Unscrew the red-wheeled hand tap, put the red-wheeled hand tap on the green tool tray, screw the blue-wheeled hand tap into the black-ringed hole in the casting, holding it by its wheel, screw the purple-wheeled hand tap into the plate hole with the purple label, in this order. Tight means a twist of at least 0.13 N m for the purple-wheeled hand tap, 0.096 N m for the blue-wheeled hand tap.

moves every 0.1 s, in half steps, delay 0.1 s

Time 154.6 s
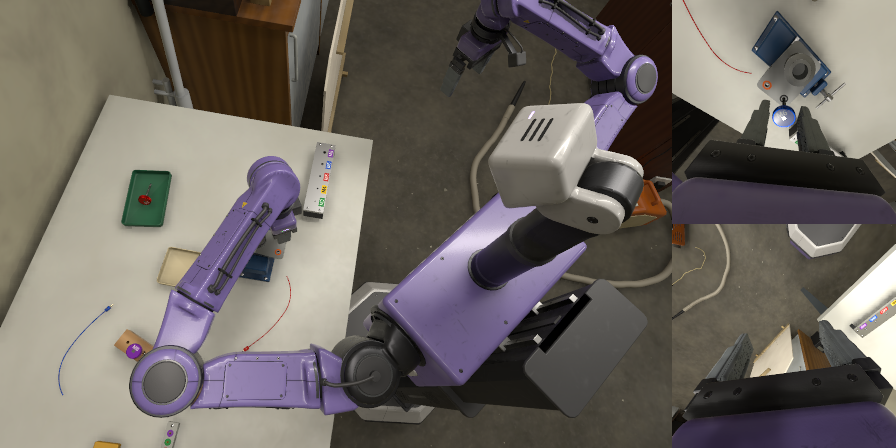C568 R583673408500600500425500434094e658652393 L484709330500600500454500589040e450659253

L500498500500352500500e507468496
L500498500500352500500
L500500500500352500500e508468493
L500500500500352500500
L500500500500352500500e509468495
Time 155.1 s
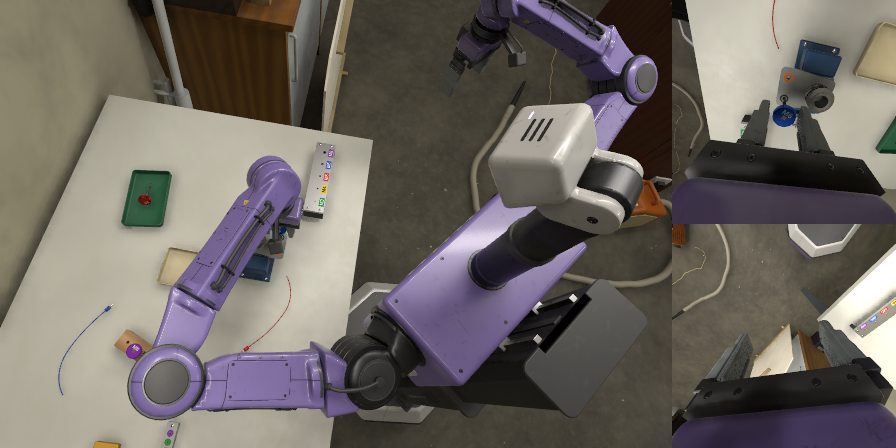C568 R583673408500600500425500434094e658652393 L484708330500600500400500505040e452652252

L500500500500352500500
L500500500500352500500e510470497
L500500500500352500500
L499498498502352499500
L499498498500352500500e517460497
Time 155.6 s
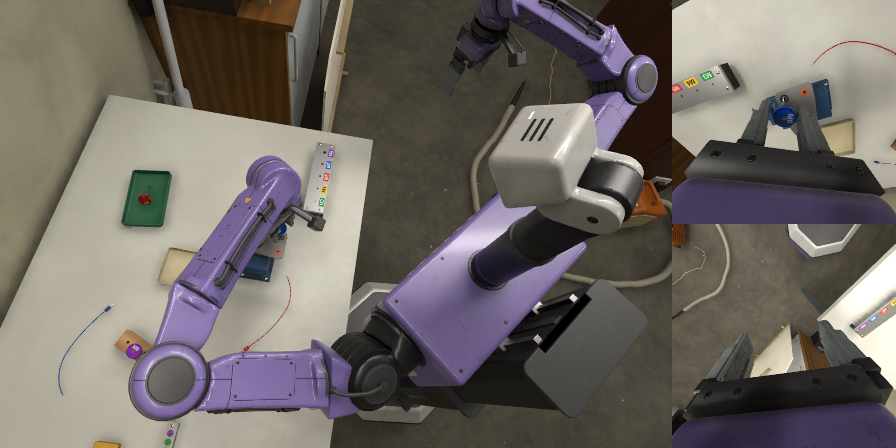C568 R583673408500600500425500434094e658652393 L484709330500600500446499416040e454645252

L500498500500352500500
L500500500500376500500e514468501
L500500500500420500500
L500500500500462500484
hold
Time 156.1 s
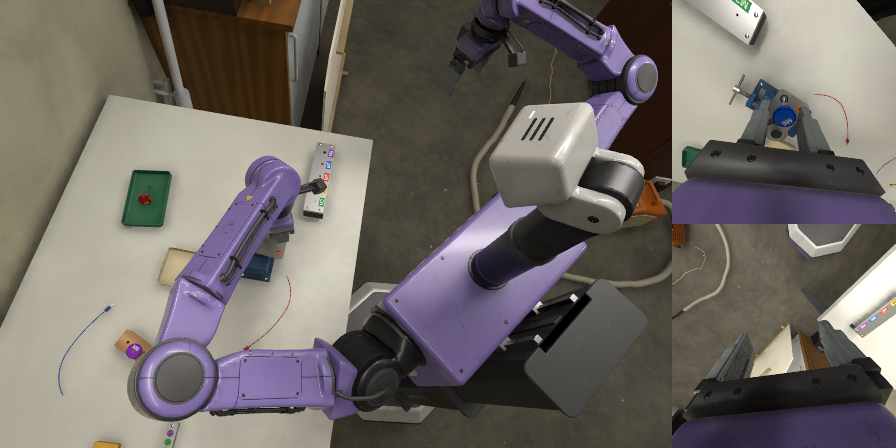C568 R583673408500600500425500434094e658652393 L484708330500600500527500404040e458638252

hold
hold
L500500500500526500500
L500500500500570500493e489524497
L500500500500614500504
L500500500500638500500e480544498
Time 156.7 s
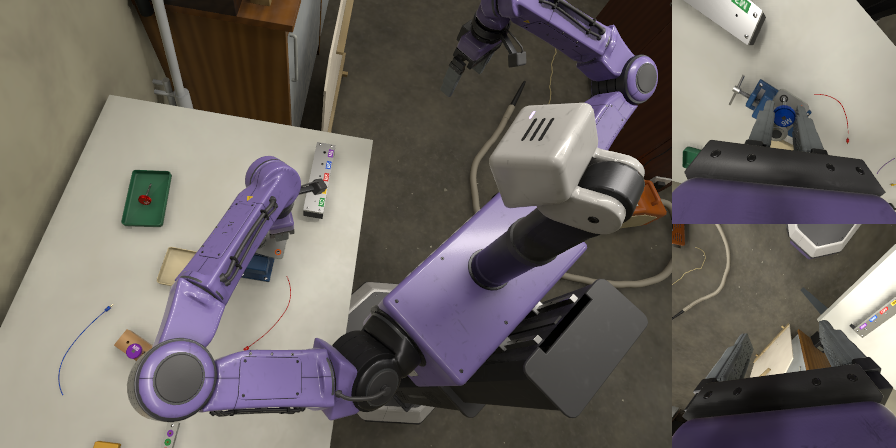C568 R583673408500600500425500434094e658652393 L484708330500600500518500402029e457638252

L500500500500646500500
L500500500500648500500
L500500500500648500500e484540500
L500500500500648500500
L500500500500648500500
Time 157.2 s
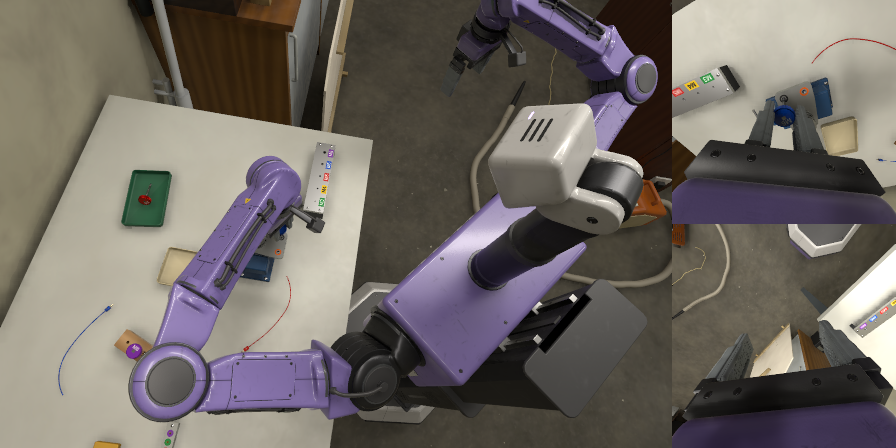C568 R583673408500600500425500434094e658652393 L484708330500600500427500432029e454646252

L500500500500648500500e489540504
L500500500500648500500
L500500500499648498500
L500500500500648500500e492536507
L500500500500648500500
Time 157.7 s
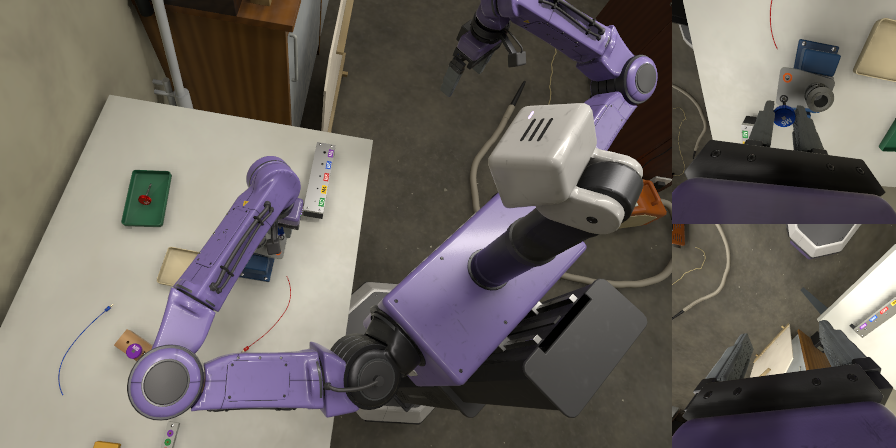C568 R583673408500600500425500434094e658652393 L484709330500600500404500529029e452654252

L500500500500648500500
L500500500500648500500e494534506
L500500500500648500500
L500500500500650500500
L500500500500650500500e496536505
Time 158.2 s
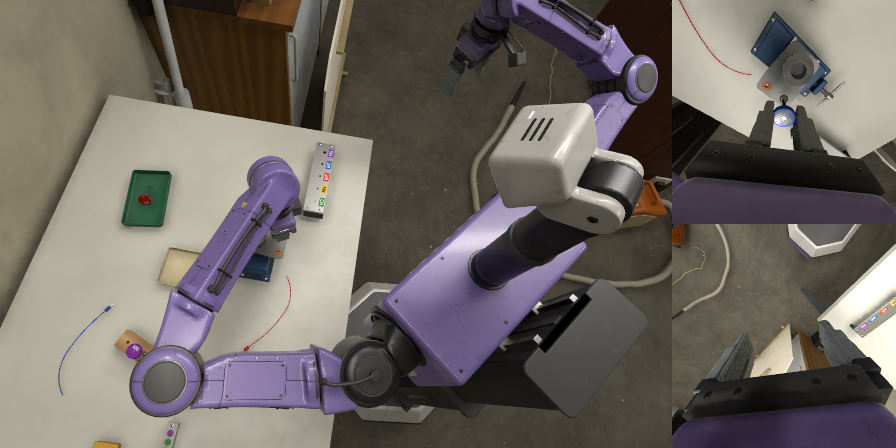C568 R583673408500600500425500434094e658652393 L484709330500600500476500597029e450660253

L500500500500650500500
L500500500500648500500
L500500500500648500500e497536506
L500500500500648500500
L500500500500648500500e498540508
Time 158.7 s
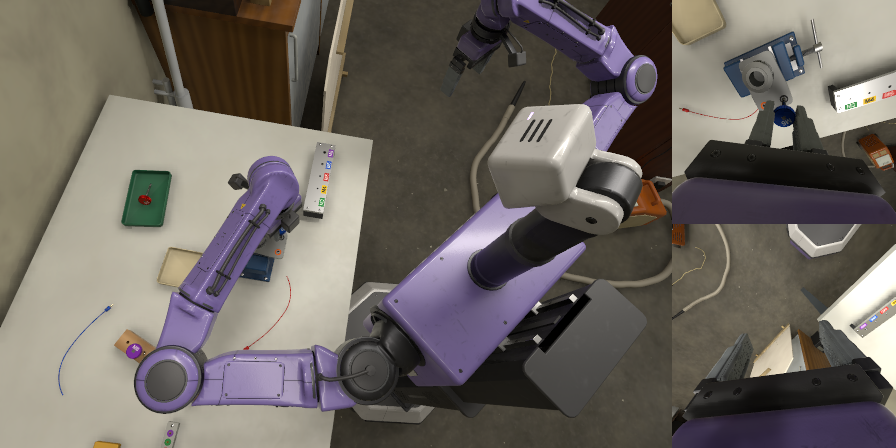C568 R583673408500600500425500434094e658652392 L484709330500600500572500569029e450667254

L500500500500648500500
L500500500500648500500e501544509
L500500500500648500500
L500500500500648500500e504548514
L500500500500624500500
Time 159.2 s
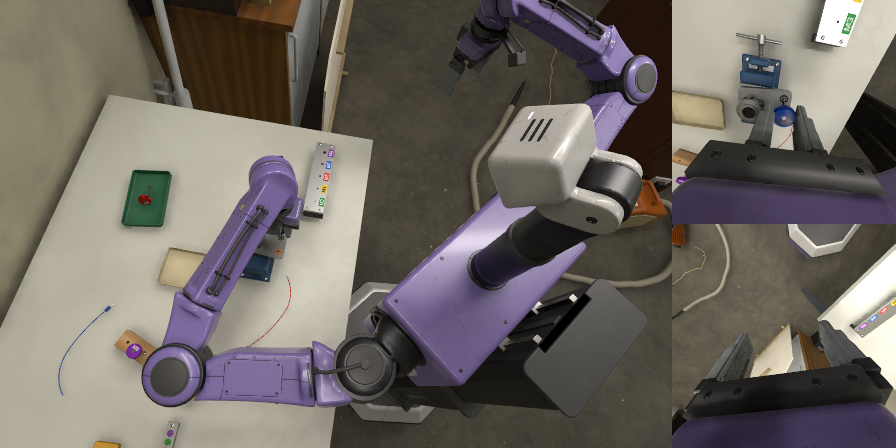C568 R583673408500600500425500434094e658652393 L484709330500600500596500472029e450675256

L500500500500580500500
hold
hold
hold
hold
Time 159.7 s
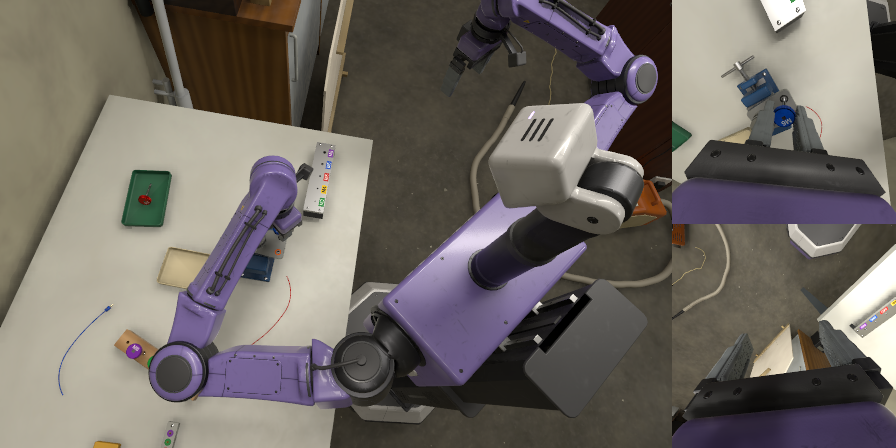C568 R583673408500600500425500434094e658652393 L484709330500600500567500426029e450680258

L500500500500500500511
hold
hold
hold
L500500500500492500500
L500500500500454500500
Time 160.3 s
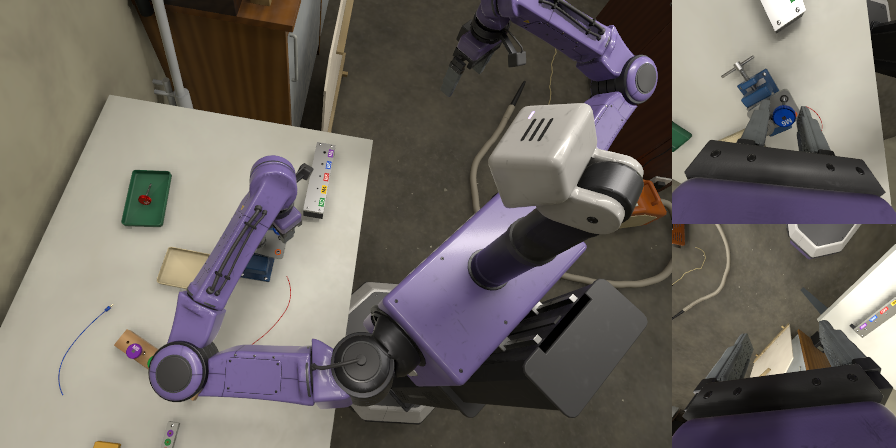C568 R583673408500600500425500434094e658652393 L484709330500600500567500425040e450680258

L500500500500408500500
L500500500500372500500e497464490
L500500500500356500500
L500498500500352500500
L500498500501352502500e498464489
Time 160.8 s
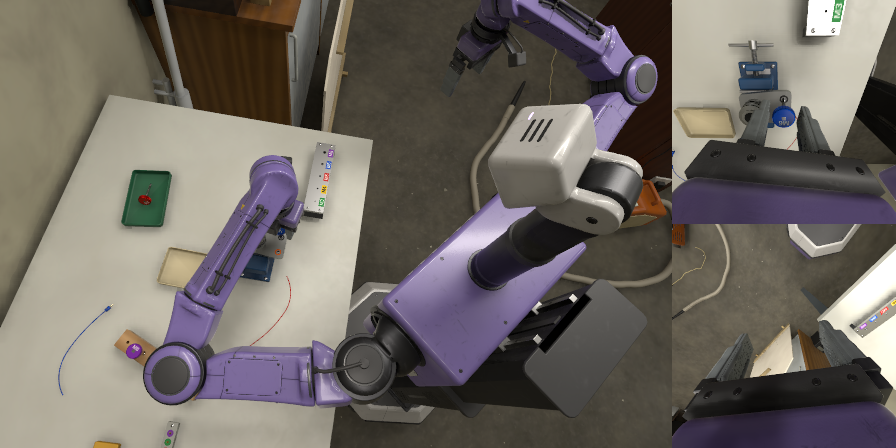C568 R583673408500600500425500434094e658652393 L484709330500600499597500476040e449675257

L500498500501352502500
L499500498500352500500
L499500498502352499500e503464489
L500500500502352499500
L500500500500352500500e503468494
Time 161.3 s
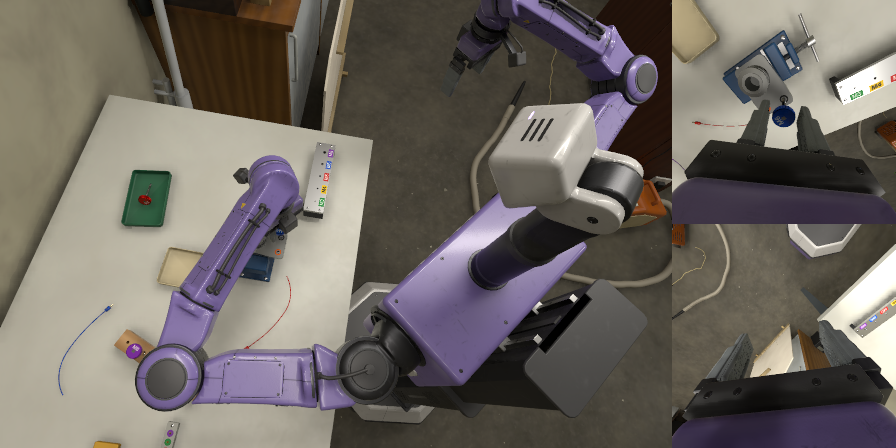C568 R583673408500600500425500434094e658652393 L484709330500600500570500572040e450667255

L500500500500352500500
L500498500500352500500e504470495
L500498500500352500500
L500498500500352500500
L500500500500352500500e505470497
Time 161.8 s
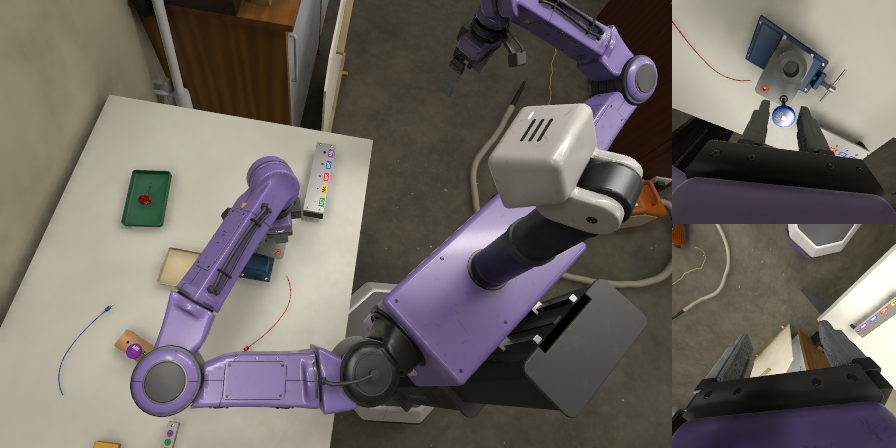C568 R583673408500600500425500434094e658652393 L484709330500600500473500596040e450660253

L500500500500352500500
L500500500500352500500
L500500500500352500500e508468498
L500498500500352500500
L500500500500352500500
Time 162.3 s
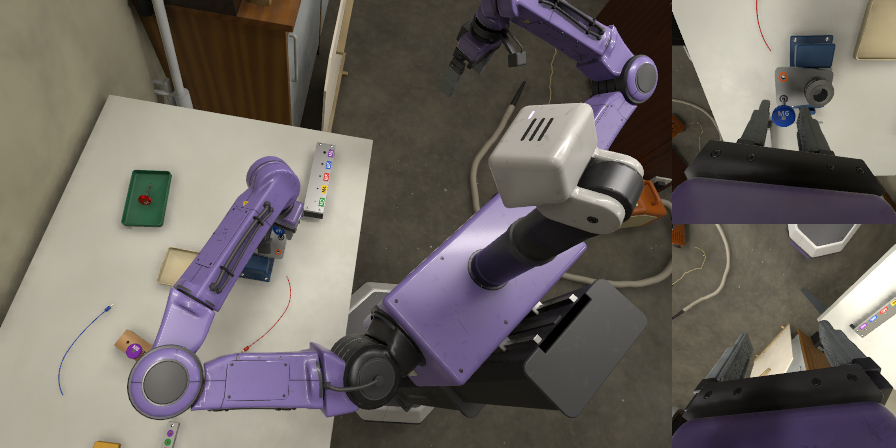C568 R583673408500600500425500434094e658652393 L484709330500600500403500525040e452653252

L500498500500352500500e511466498
L500500500500352500500
L500500500500352500500
L499500498500350500500e514464496
L499498498502350499500
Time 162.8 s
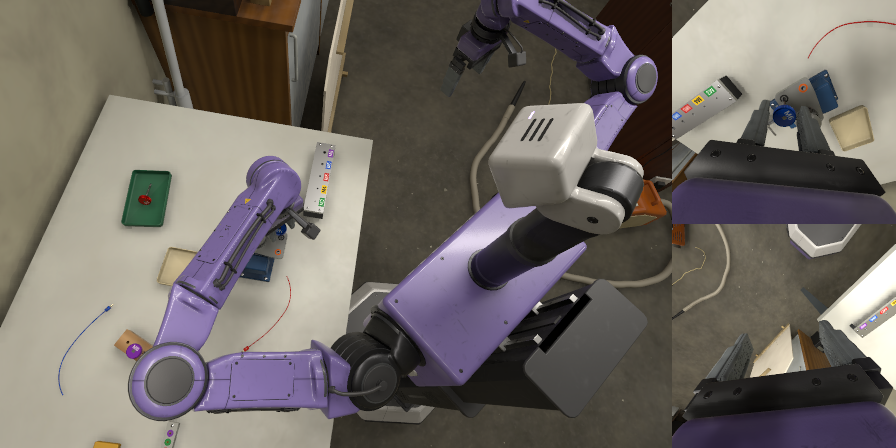C568 R583673408500600500425500434094e658652393 L484709330500600500429500429040e454646252

L502498499502352499500e517464497
L502500499500360500500
L500500500500398500500
L500500500500442500484
hold
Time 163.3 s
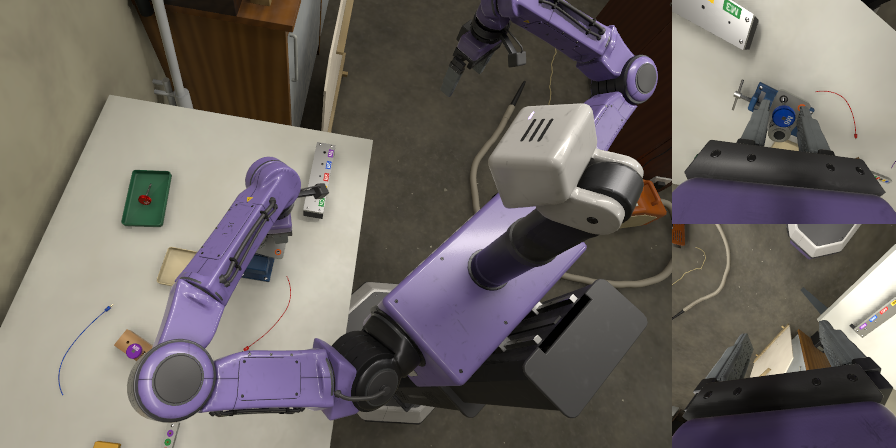C568 R583673408500600500425500434094e658652393 L484709330500600500520500402040e458638252

hold
hold
L500500500500508500500e496510500
L500500500500548500493e488522500
L500500500500592500504
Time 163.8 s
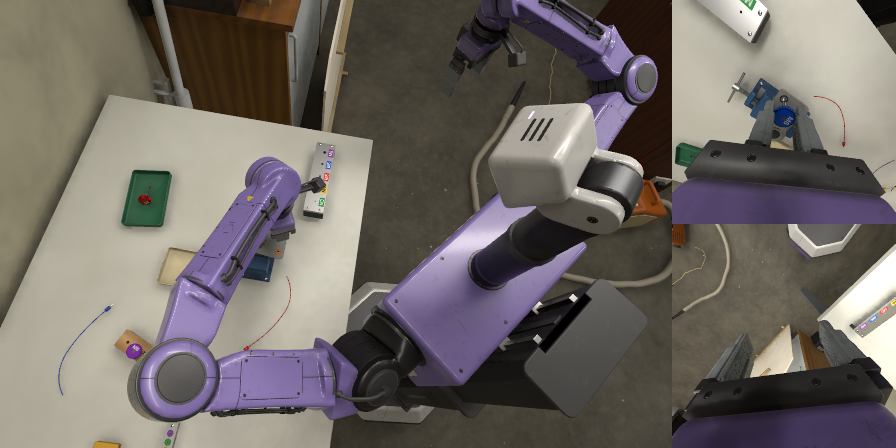C568 R583673408500600500425500434094e658652393 L484709330500600500529500404029e458637252

L500500500500628500500e481538499
L500500500500642500500
L500500500500648500500e482544501
L500500500500648500500
L500500500500648500500e485542502
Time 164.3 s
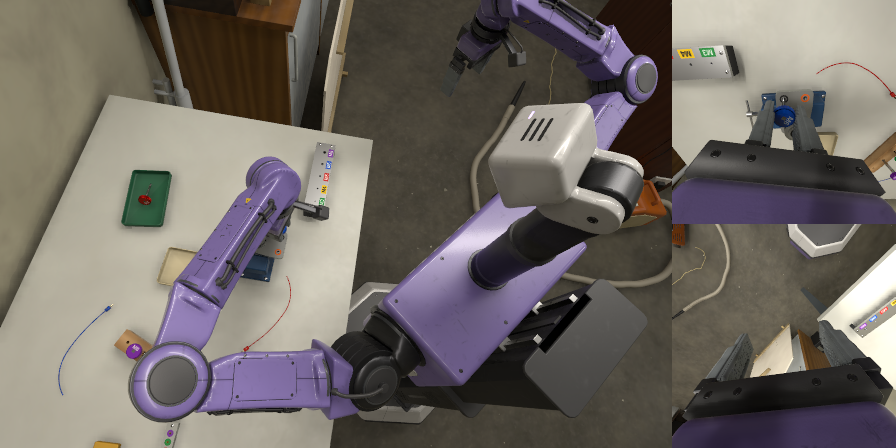C568 R583673408500600500425500434094e658652393 L484709330500600500452500412029e455644252

L500500500500648500500
L500500500500648500500
L500500500500648500500e490534503
L500500500500648500500
L500500500500648500500e491542508
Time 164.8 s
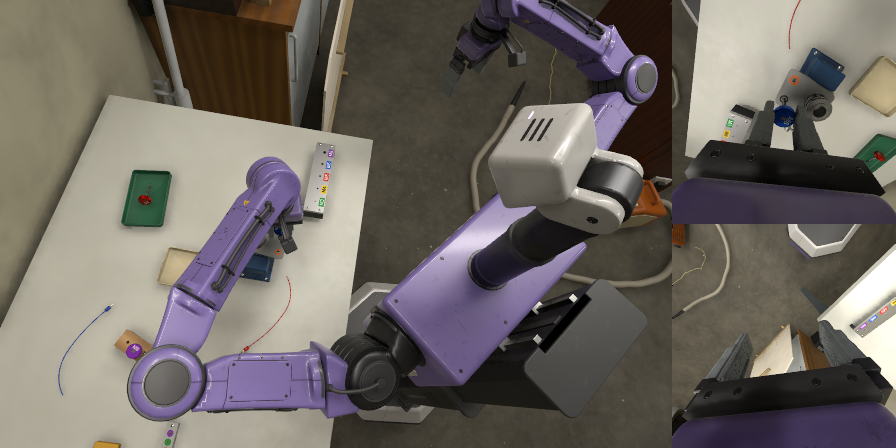C568 R583673408500600500425500434094e658652393 L484709330500600500400500498029e452651252

L500500500500648500500
L500500500500648500500
L500500500500648500500e493534504
L500500500500650500500
L500500500500650500500
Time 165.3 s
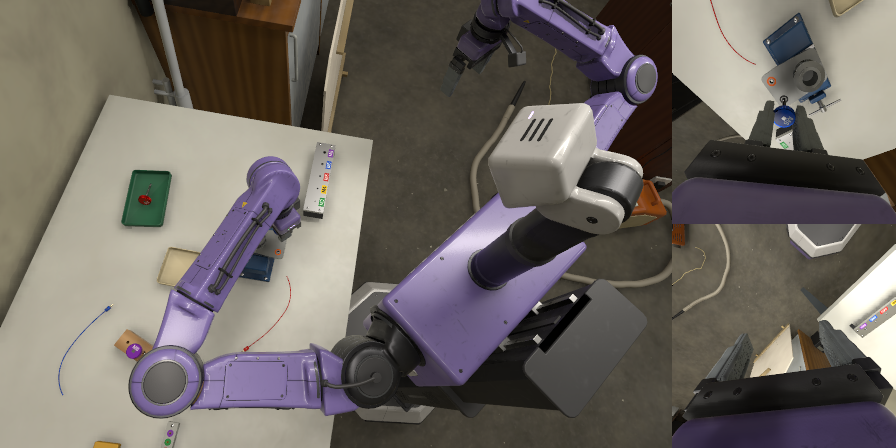C568 R583673408500600500425500434094e658652393 L484709330500600500447500585029e451658253

L500500500500650500500e496536509
L500500500500648500500
L500500500500648500500
L500500500500648500500e498536508
L500500500500648500500
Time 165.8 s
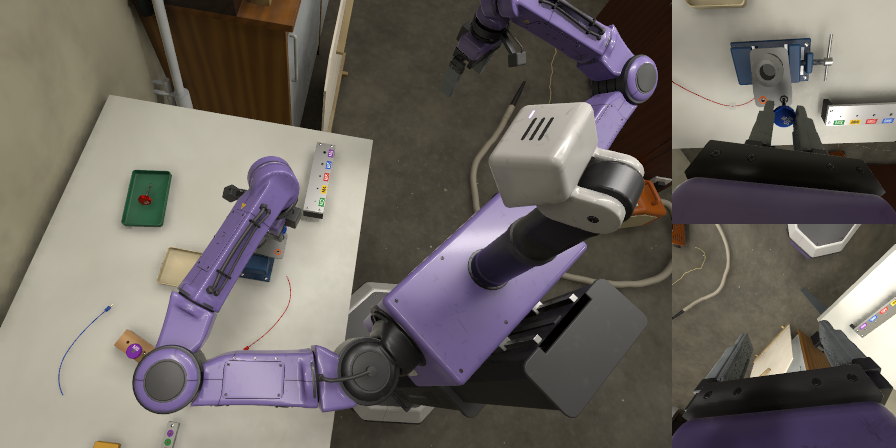C568 R583673408500600500425500434094e658652393 L484709330500600500548500588029e450665254

L500500500500648500500
L500500500500648500500e501540509
L500500500500648500500
L500500500500648500500
L500500500500648500500e503544512
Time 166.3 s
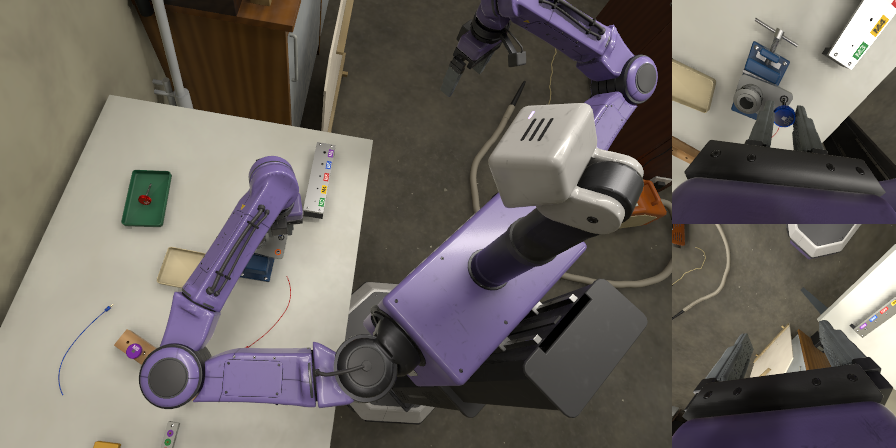C568 R583673408500600500425500434094e658652393 L484709330500600500600500503029e449673256

L500500500500642500500
L500500500500602500500
L500500500500556500500
hold
hold
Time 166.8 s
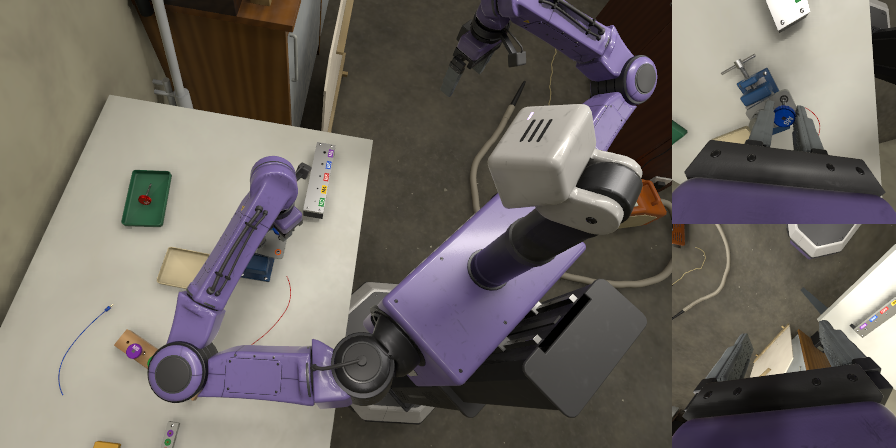C568 R583673408500600500425500434094e658652393 L484709330499600500569500427029e450680258

hold
hold
L500500500500500500511
hold
hold
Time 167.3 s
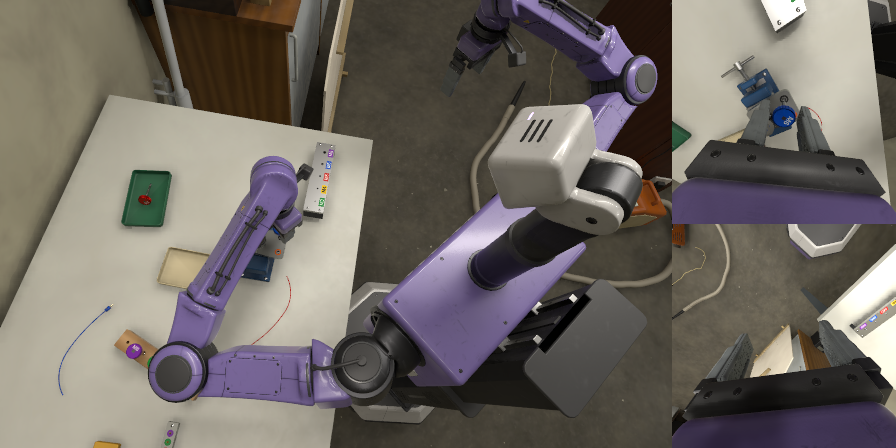C568 R583673408500600500425500434094e658652393 L484709330499600500567500426040e450680258

hold
L500500500500476500500
L500500500500432500500
L500498500500388500500e497472490
L500500500502362499500
L499500498502354499500
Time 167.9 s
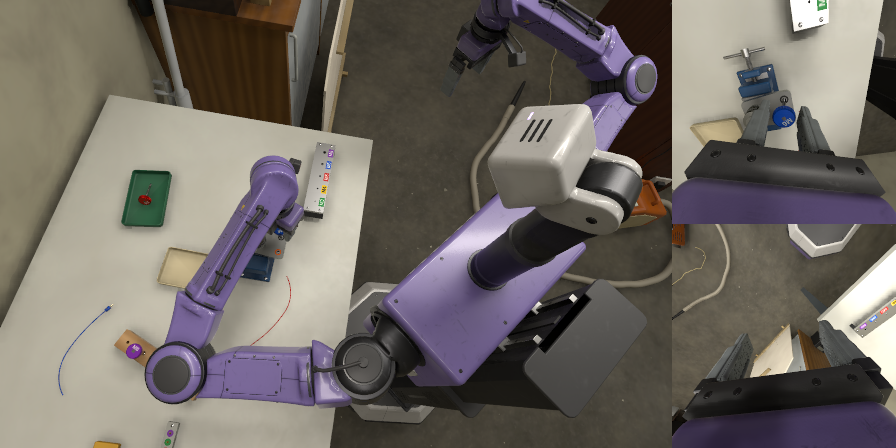C568 R583673408500600500425500434094e658652393 L484709330500600500590500456040e450677257

L499500498500352500500
L500498500500352500500e499462491
L500498500500352500500
L500500500500352500500
L500500500500352500500e501466490
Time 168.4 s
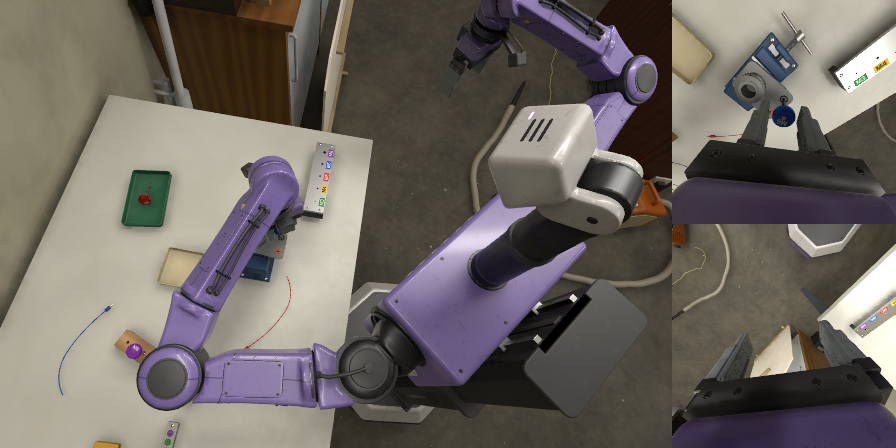C568 R583673408500600500425500434094e658652393 L484709330500600500583500556040e449669255

L500500500500352500500
L500498500500352500500e502470492
L500498500500352500500
L500500500500352500500
L502500499500352500500e505470497
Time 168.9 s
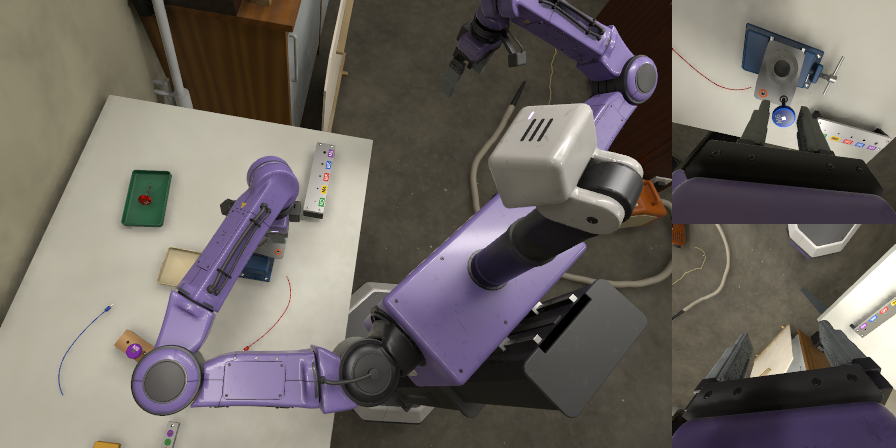C568 R583673408500600500425500434094e658652393 L484709330500600500494500600040e450662254

L502500499500352500500
L500500500500352500500
L500500500500352500500e507468496
L500498500500352500500
L500498500500352500500e508470498
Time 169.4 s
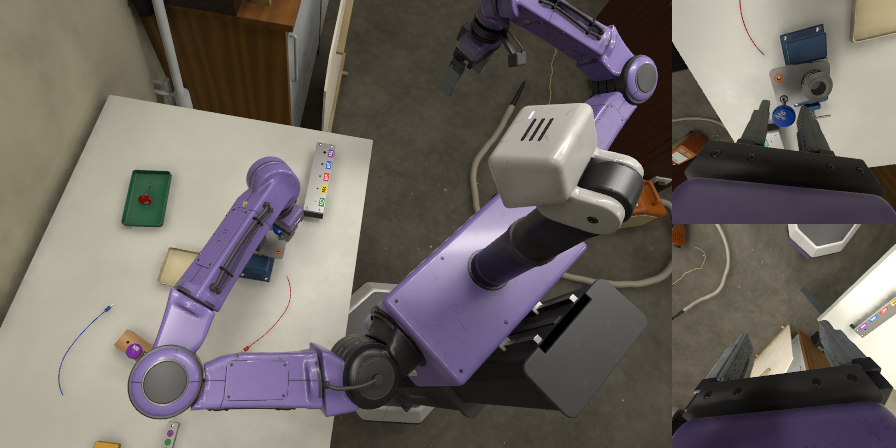C568 R583673408500600500425500434094e658652393 L484709330500600500411500545040e451655253

L500498500500352500500
L500500500500352500500e510468497
L500500500500352500500
L500500500500352500500e512466497
L500500500500350500500
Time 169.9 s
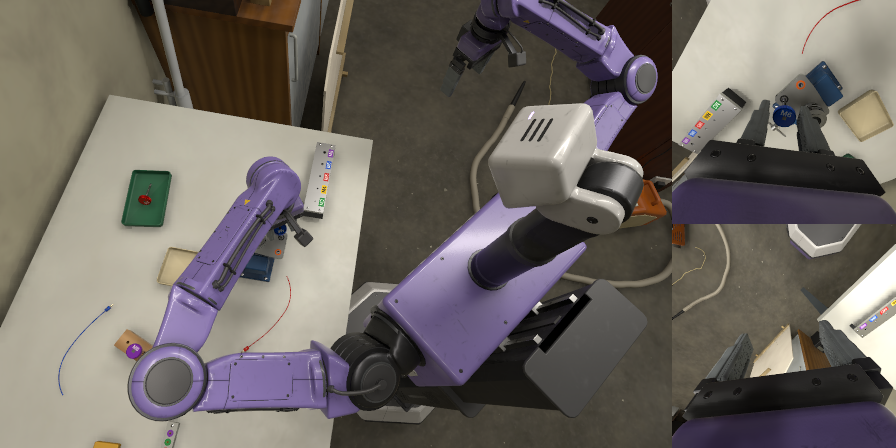C568 R583673408500600500425500434094e658652393 L484709330500600500416500446040e453648252

L500500500500350500500e514464501
L500498500500352500500
L500498500500352500500e516462500
L499498498500376500500
L499500498500420500500
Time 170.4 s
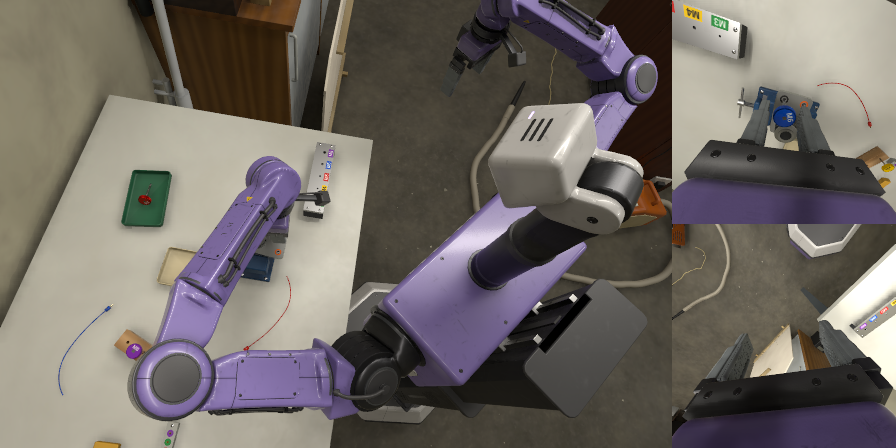C568 R583673408500600500425500434094e658652393 L484709330500600500505500400040e457640252

L500500500500464500484
L500500500
hold
hold
L500500500500526500493
L500500500500570500504e488522495
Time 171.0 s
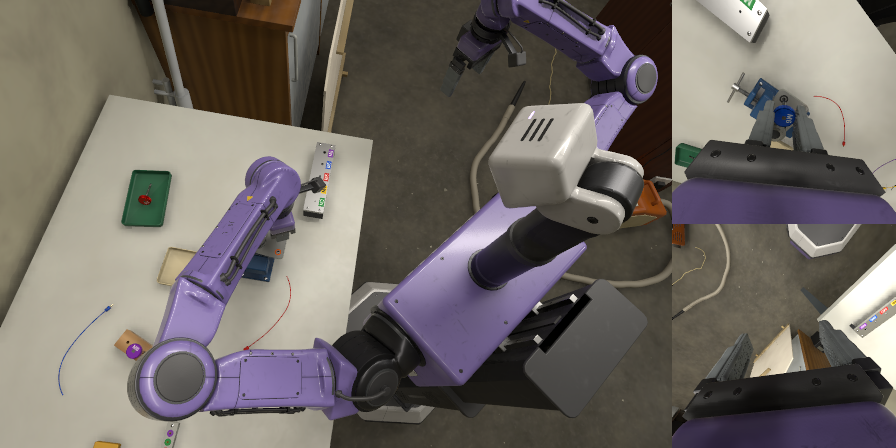C568 R583673408500600500425500434094e658652393 L484709330500600500529500404029e458637252

L500500500500612500500
L500500500502636499500e480544498
L500500500500646500500
L500500500502648499500e483544498
L500500500500648500500
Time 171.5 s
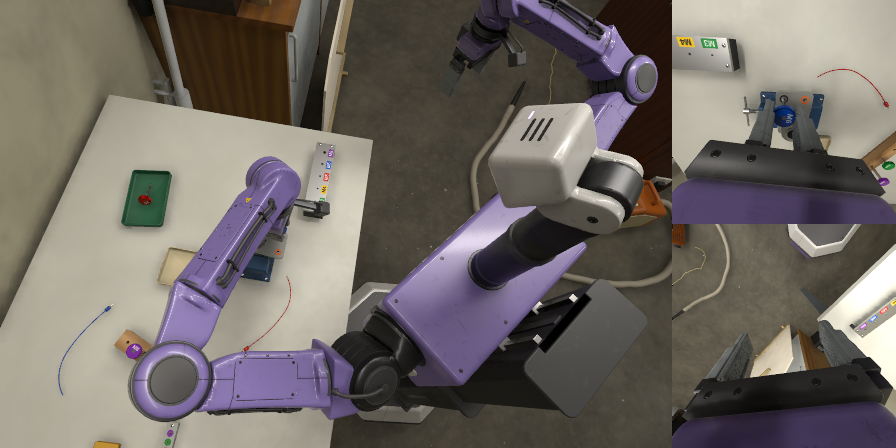C568 R583673408500600500425500434094e658652393 L484709330500600500461500408029e455643252

L500500500500648500500e486540499
L500500500500648500500
L500500500500648500500e488540503
L500500500500648500500
L500500500500648500500
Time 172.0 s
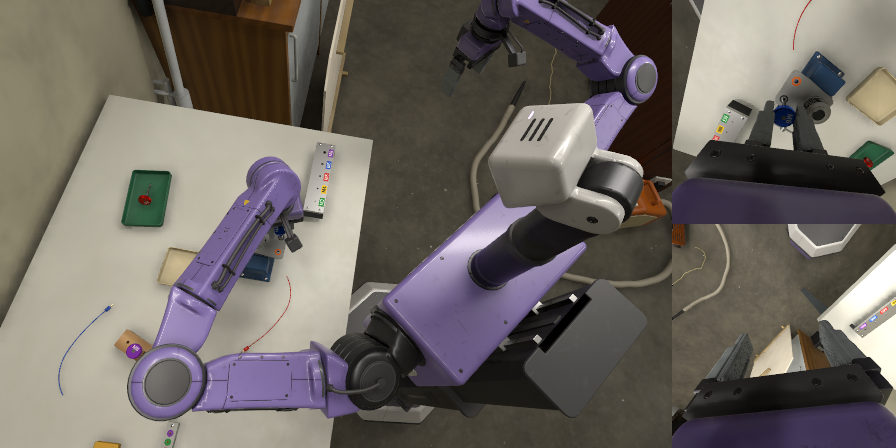C568 R583673408500600500425500434094e658652393 L484709330500600500401500487029e453651252

L500500500500648500500e491538505
L500500500500648500500
L500500500500648500500
L500500500500648500500e494534506
L500500500500650500500
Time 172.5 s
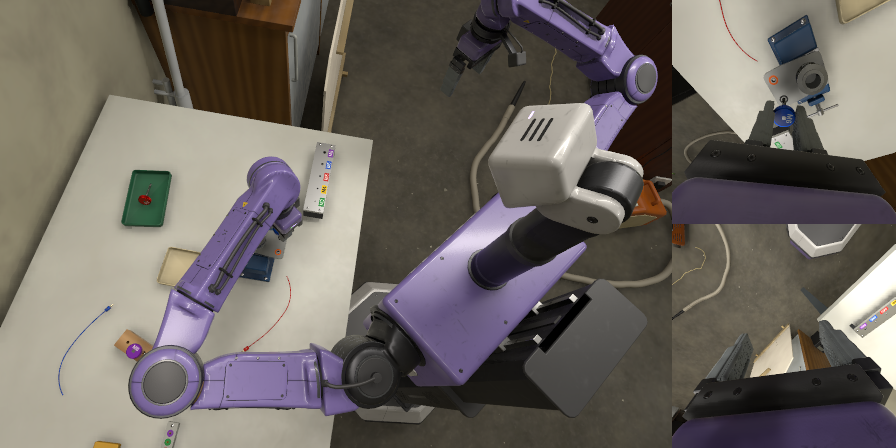C568 R583673408500600500425500434094e658652393 L484709330500600500439500579029e451658253

L500500500500650500500
L500500500500648500500e496534505
L500500500500648500500
L500500500500648500500e497542511
L500500500500648500500
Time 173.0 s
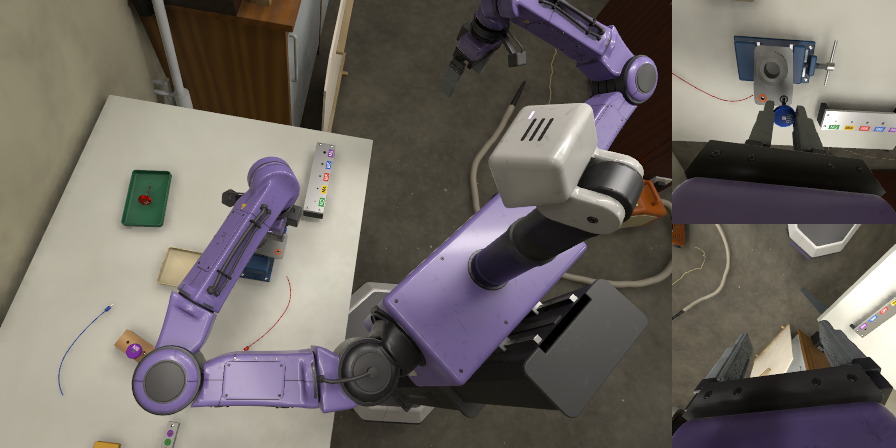C568 R583673408500600500425500434094e658652393 L484709330500600500538500593029e450664254

L500500500500648500500
L500500500500648500500e500536507
L500500500500648500500
L500500500500648500500e501540509
L500500500500648500500
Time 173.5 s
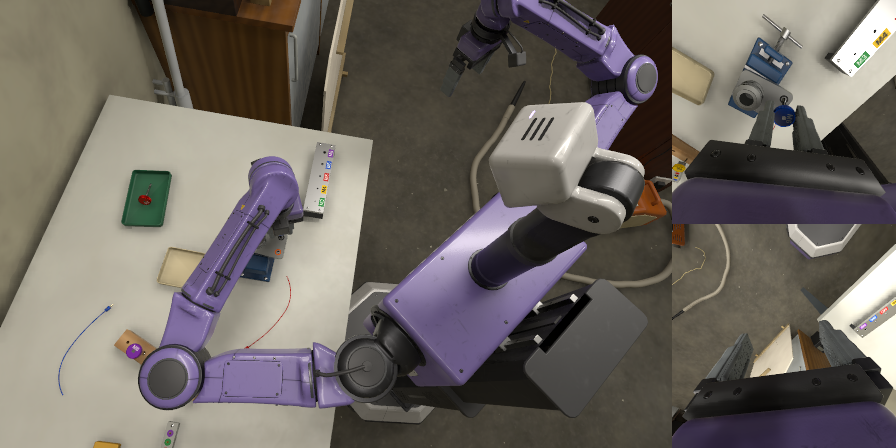C568 R583673408500600500425500434094e658652393 L484709330500600500599500514029e449672255

L500500500500650500500e504546514
L500500500500624500500
L500500500500580500500
hold
hold
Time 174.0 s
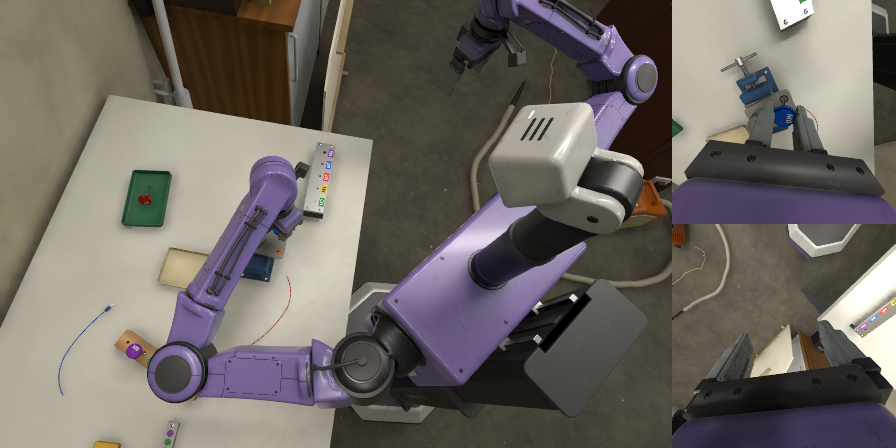C568 R583673408500600500425500434094e658652393 L484709330500600500570500429029e450679258

hold
hold
L500500500500500500511
hold
hold
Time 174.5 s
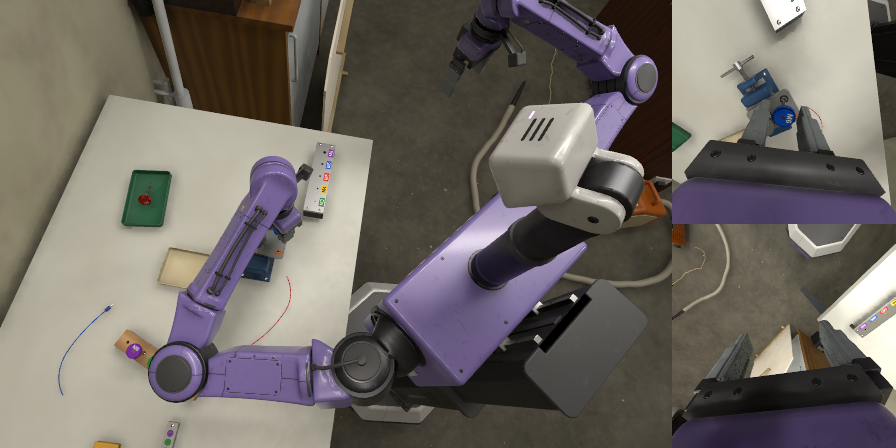C568 R583673408500600500425500434094e658652393 L484709330500600500567500426040e450680258

hold
L500500500502492499500
L500500500502454499500
L500500500500408500500
L500500500500372500500e497464490
L500498500500356500500
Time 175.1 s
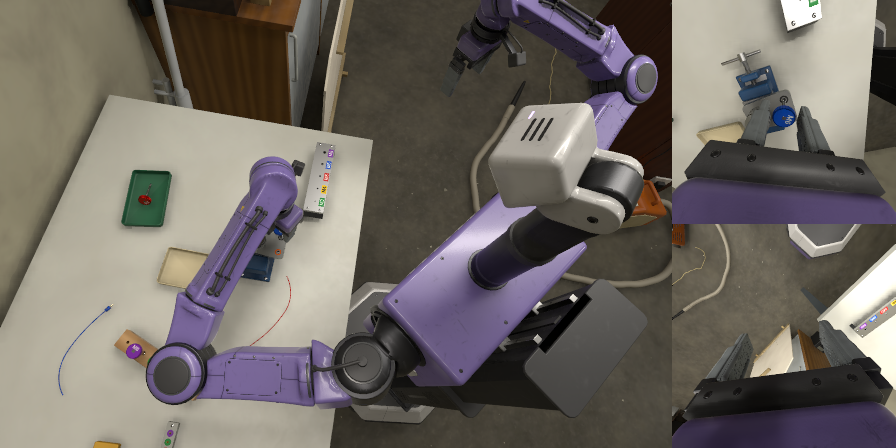C568 R583673408500600500425500434094e658652393 L484709330500600500585500448040e450678257

L500498500500352500500
L500498500500352500500e499462491
L500500500500350500500
L500500500500350500500
L500500500500350500500e501466490
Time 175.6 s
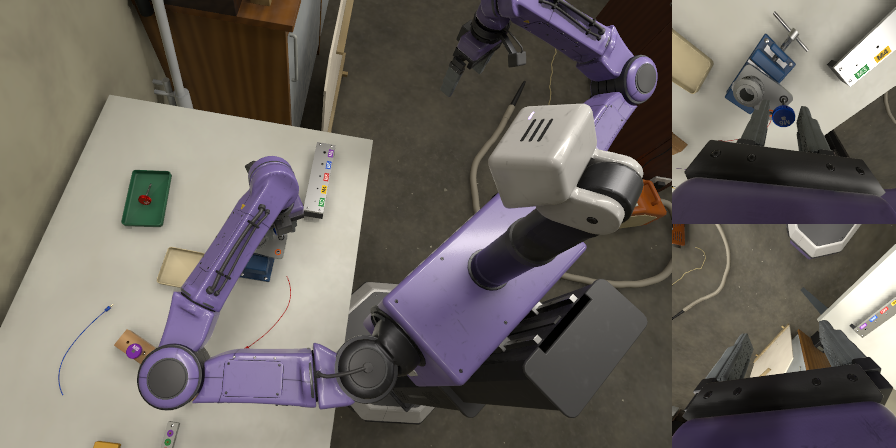C568 R583673408500600500425500434094e658652393 L484709330500600500588500547040e449670255

L500500500500352500500
L500500500500352500500e502470492
L500498500500352500500
L500498500500350500500e504468495
L500498500500350500500
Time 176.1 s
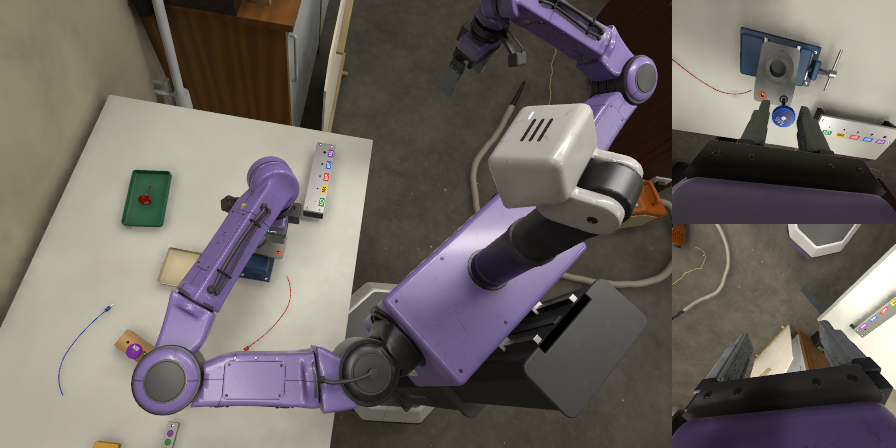C568 R583673408500600500425500434094e658652393 L484709330500600500503500600040e450663254

L500500500500350500500e505470497
L499500498500352500500
L500500500500352500500e507470496
L500500500500352500500
L502500499500350500500e508468498
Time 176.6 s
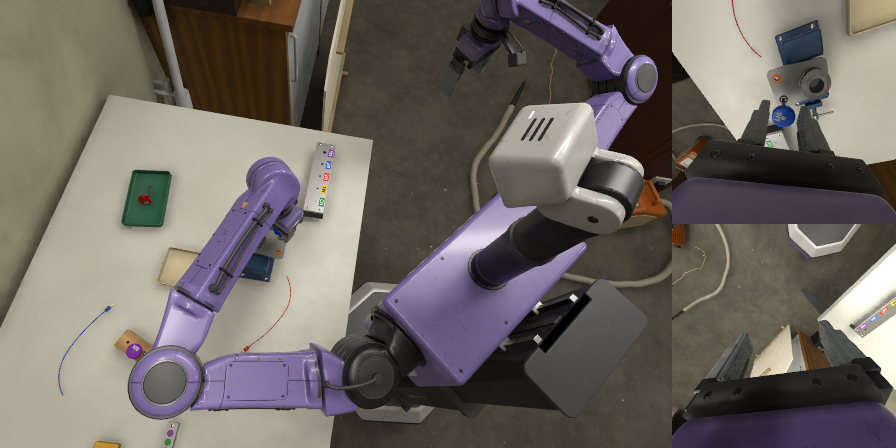C568 R583673408500600500425500434094e658652393 L484709330500600500415500552040e451656252

L500498500500350500500
L499498498500350500500e510466497
L499500498500352500500
L500500500500352500500e511468498
L500500500500352500500
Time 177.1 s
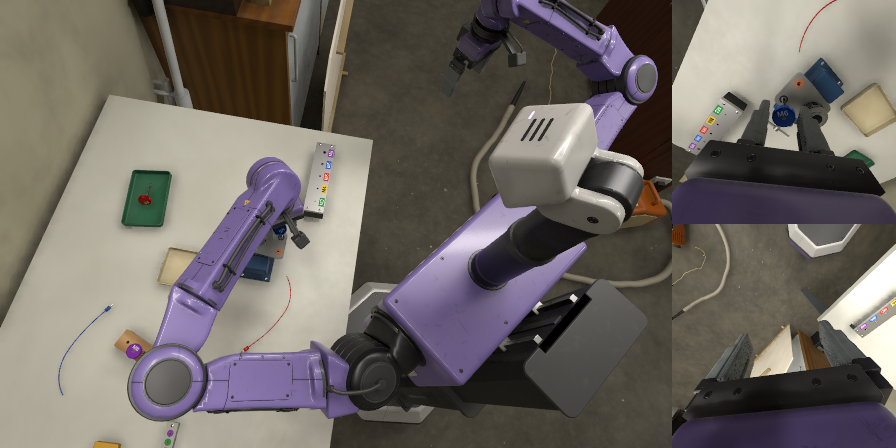C568 R583673408500600500425500434094e658652393 L484709330500600500412500452040e453649252

L500500500500350500500
L500498500500358500500e515464498
L500498500502398499500
L500498500502444499484
hold
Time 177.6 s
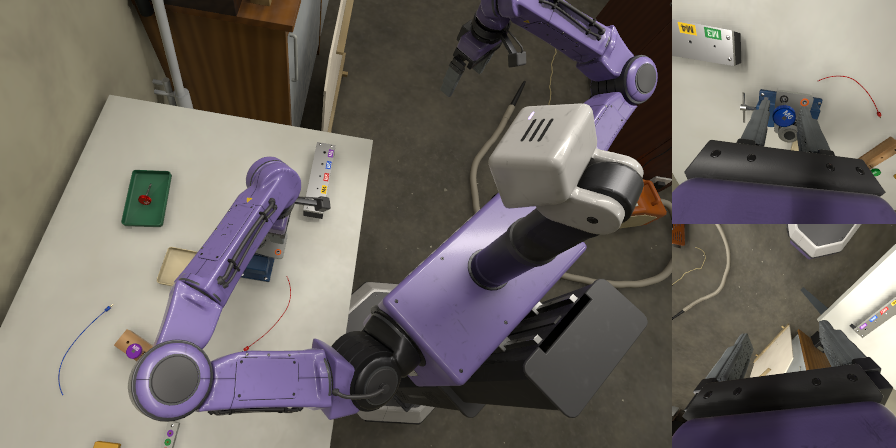C568 R583673408500600500425500434094e658652393 L484709330500600500486500401040e456642252

L500500500500494500500
hold
L500500500500508500500
L500500500500548500493
L500500500500594500504e489524502
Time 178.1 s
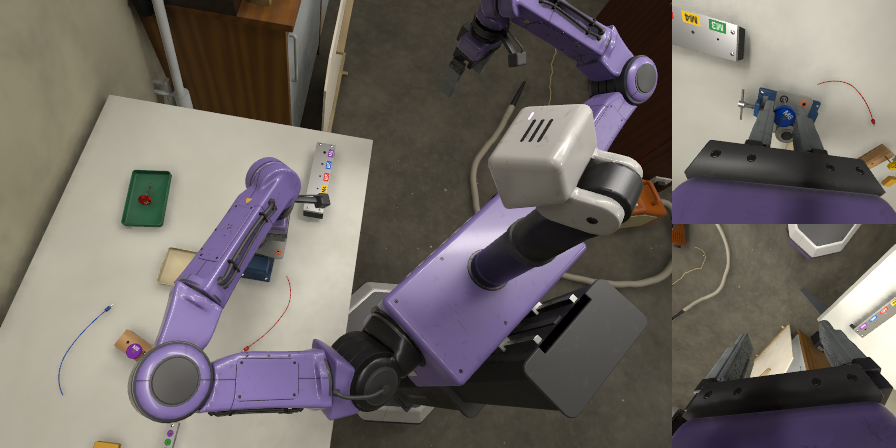C568 R583673408500600500425500434094e658652393 L484709330500600500489500401029e456641252

L500500500500630500500
L500500500500644500500e483542503
L500500500500648500500
L500500500500650500500
L500500500500650500500e489538504
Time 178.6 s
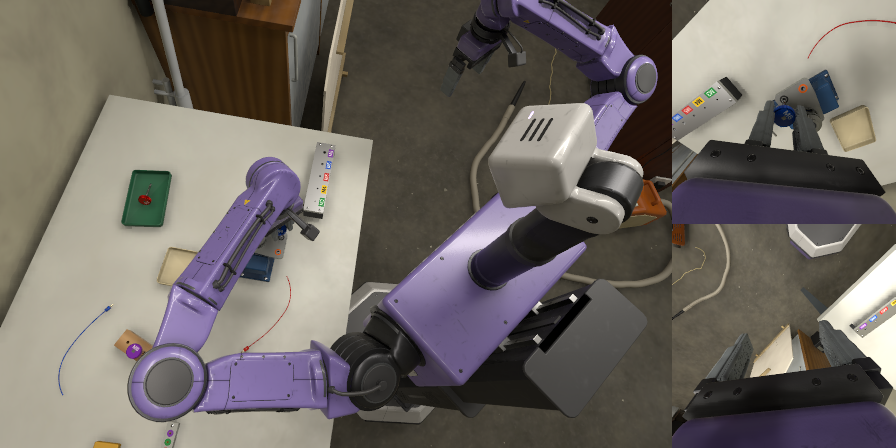C568 R583673408500600500425500434094e658652393 L484709330500600500415500447029e454647252

L500500500500650500500
L500500500500650500500
L500500500500650500500e490536503
L500500500500650500500
L500500500500650500500
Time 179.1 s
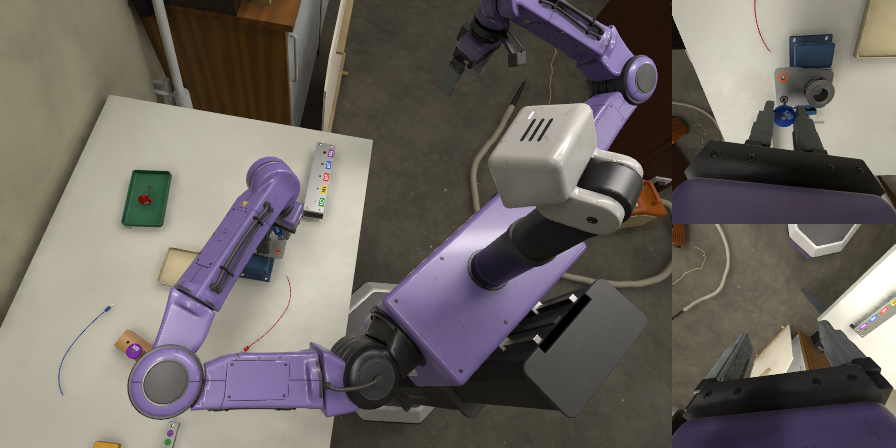C568 R583673408500600500425500434094e658652393 L484709330500600500412500548029e452654252

L500500500500650500500e493536504
L500500500500650500500
L500500500500650500500
L500500500500650500500e495534503
L500500500500650500500
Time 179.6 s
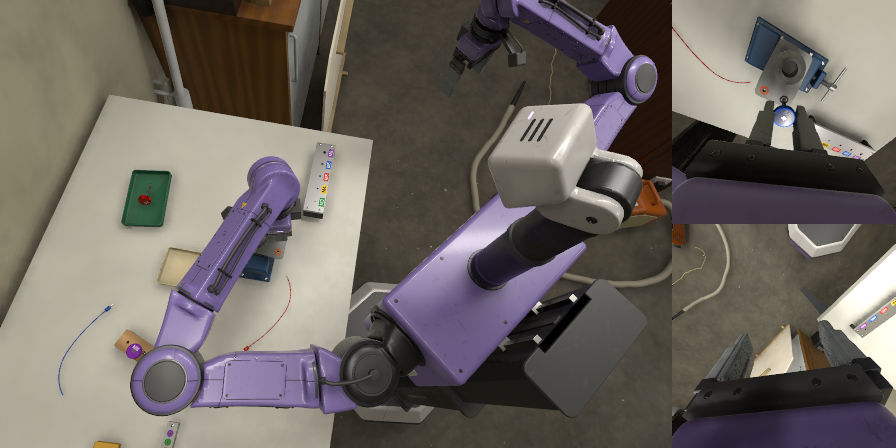C568 R583673408500600500425500434094e658652393 L484709330500600500498500600029e450661253

L500500500500650500500e496538505
L500500500500646500500
L500500500500640500500e498536508
L500500500500620500500
L500500500500600500500
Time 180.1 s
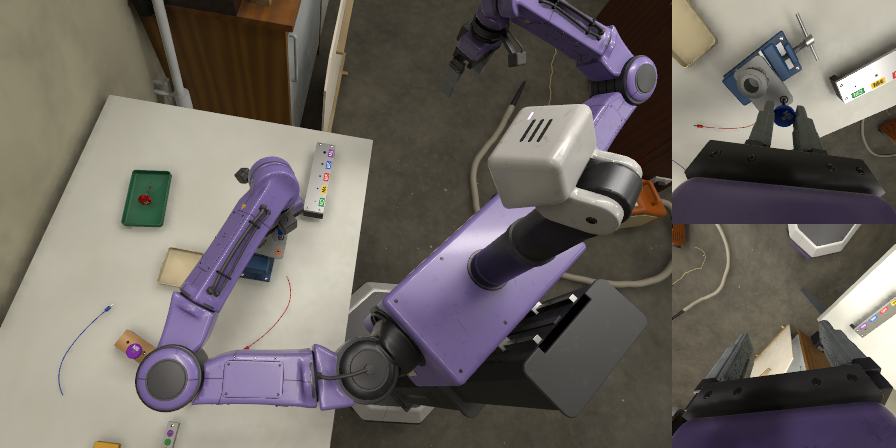C568 R583673408500600500425500434094e658652393 L484709330500600500584500554029e450668255

L500500500500584500500
L500500500500578500500e500526504
L500500500500576500500
L500500500500576500500
L500500500500576500500
